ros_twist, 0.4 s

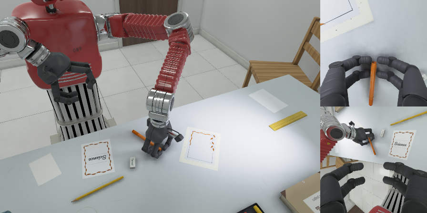R 497 25 233, 17 56 -81, 4 -83 -56, 40, tips 18 -28 131, 18 28 131, -18 28 131, -18 -28 131. L 629 223 -4, 0 0 -100, 47 -88 0, 9, tips 18 14 130, 18 -12 129, -18 -15 129, -18 15 129. Camera 1094 -13 675, -67 34 -66, 42 90 3

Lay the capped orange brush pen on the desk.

right_twist: {linear: {x: 0.000, y: 0.000, z: 0.000}, angular: {x: 0.00, y: 0.00, z: 0.00}}
right_gripper: {position: 0.040}
right_thumb: {thumb_x: 0.000, thumb_y: 0.000, thumb_z: 0.000}
right_index: {index_x: 0.000, index_y: 0.000, index_z: 0.000}
right_middle: {middle_x: 0.000, middle_y: 0.000, middle_z: 0.000}
right_ring: {ring_x: 0.000, ring_y: 0.000, ring_z: 0.000}
left_twist: {linear: {x: 0.000, y: 0.000, z: 0.000}, angular: {x: 0.00, y: 0.00, z: 0.00}}
left_gripper: {position: 0.039}
left_thumb: {thumb_x: 0.000, thumb_y: 0.017, thumb_z: 0.000}
left_index: {index_x: 0.000, index_y: -0.003, index_z: -0.002}
left_middle: {middle_x: 0.000, middle_y: -0.005, middle_z: -0.001}
left_ring: {ring_x: 0.000, ring_y: 0.012, ring_z: -0.003}
